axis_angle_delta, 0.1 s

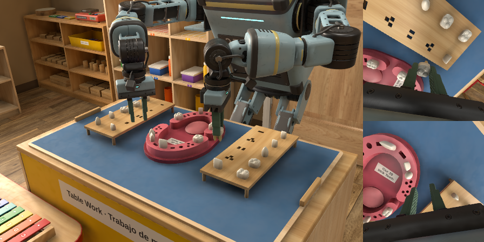R 622 -101 111, 1 1 -100, 78 -63 0, 28. L 582 165 127, 0 1 -100, 94 33 0, 26. Base. Camera 1342 658 586, -70 -57 -43, -62 79 -5

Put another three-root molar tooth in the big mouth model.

right position: 0.6 -3.0 0.0; rotation: -0.03 0.04 1.00 11.5
left position: 0.1 -2.9 0.3; rotation: 0.00 0.00 1.00 14.5; gripper: 1.6
base: 0.0 0.0 0.0
